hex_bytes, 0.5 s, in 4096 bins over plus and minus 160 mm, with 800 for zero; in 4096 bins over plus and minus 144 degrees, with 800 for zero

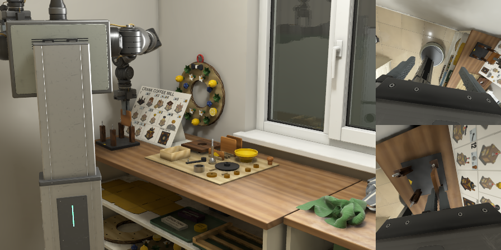R -327 499 2432, -1 100 0, 79 0 61, 7. L -731 102 2084, 0 100 0, 72 0 69, 110. Base. Camera 666, 0 23 97, 100 1 0

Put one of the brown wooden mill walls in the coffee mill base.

7FF803AB67FB7FC800FFD800800800800800800000800800800
